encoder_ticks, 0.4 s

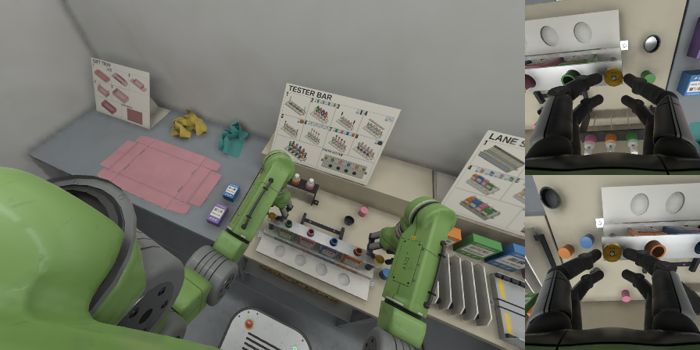R joints 4 -16 52 74 124 143 31, 461 -226 145, 0 0 -100, 2 100 0, 29, tips 18 -23 147, 18 23 147, -18 22 147, -18 -22 146. L joints -8 -17 55 71 54 -139 -35, 464 141 146, 1 0 -100, 12 99 0, 29, tips 19 23 146, 18 -23 147, -18 -22 146, -18 22 146. Torso joints 816. Base. Camera 101 30 855, 55 24 -80, 40 -92 0
2097,1865,2643,2888,3461,3670,2400,29,18,-23,147,18,23,147,-18,22,147,-18,-22,146,1954,1858,2674,2853,2658,462,1646,29,19,23,146,18,-23,147,-18,-22,146,-18,22,146,816,0,0,2048

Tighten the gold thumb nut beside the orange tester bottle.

2072,1809,2724,2842,3490,3631,1853,29,18,-23,147,18,22,147,-18,22,147,-18,-23,147,1977,1800,2765,2794,2623,508,2187,29,19,23,146,18,-22,146,-18,-22,146,-18,22,147,816,0,0,2048
